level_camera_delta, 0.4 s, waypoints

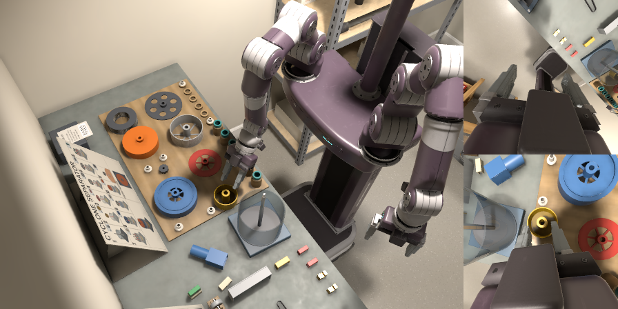R 12 1203 719, -35 83 -44, -78 1 62, 42. L 415 992 414, 0 100 -1, -90 0 44, 94. Base. Camera 1313, 1 82 57, 100 -1 0

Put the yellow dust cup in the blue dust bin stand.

R485548485500501501500 L500500500
